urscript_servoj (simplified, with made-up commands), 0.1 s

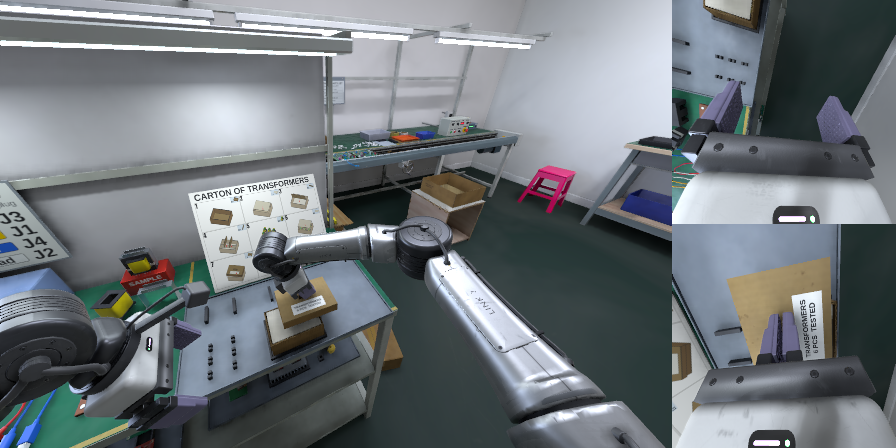R joints 95 36 -102 82 -93 104 153, 579 -288 115, -17 -37 -91, -94 32 5, 3. L joints 89 23 -71 101 -79 85 -26, 485 -10 253, -4 -41 -91, -97 24 -6, 94. Torso joints 383. Base. Camera 225 -61 611, 61 -57 -55, -69 -73 0
right: servoj([1.6555, 0.6294, -1.7870, 1.4321, -1.6231, 1.8139, 2.6729])
right: rq_move(247)
left: servoj([1.5616, 0.4086, -1.2411, 1.7548, -1.3873, 1.4864, -0.4574])
left: rq_move(0)
set_torso([0.383])
set_base([0.000, 0.000, 0.0000])

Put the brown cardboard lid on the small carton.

right: servoj([1.6781, 0.5788, -1.8275, 1.4503, -1.5679, 1.7831, 2.7358])
right: rq_move(254)
